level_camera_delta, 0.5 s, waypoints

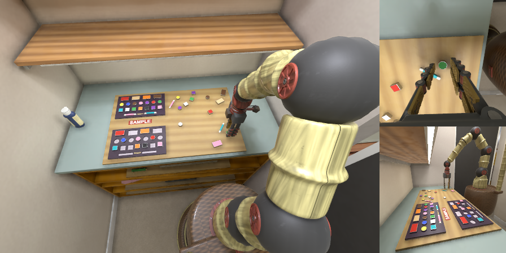R 207 728 454, 0 100 1, 11 1 -99, 38. Camera 780, 0 84 55, 100 0 0

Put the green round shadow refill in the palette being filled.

R498513500499501500484
